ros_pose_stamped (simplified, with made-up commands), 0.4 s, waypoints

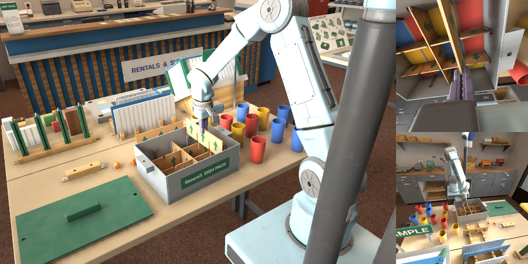R 531 52 151, 2 0 -100, 7 -100 0, 2. Base. Camera -241 535 661, 75 -44 -50, -53 -85 -3
pose: {position: {x: 0.5306, y: 0.0518, z: 0.1506}, orientation: {x: -0.999, y: -0.033, z: -0.009, w: 0.000}}
gripper: {position: 0.0017}
base: {forward: 0.0000, left: 0.0000, turn_left: 0.000}

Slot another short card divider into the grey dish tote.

pose: {position: {x: 0.5304, y: 0.0513, z: 0.0965}, orientation: {x: -0.999, y: -0.033, z: -0.009, w: 0.000}}
gripper: {position: 0.0000}
base: {forward: 0.0000, left: 0.0001, turn_left: 0.000}
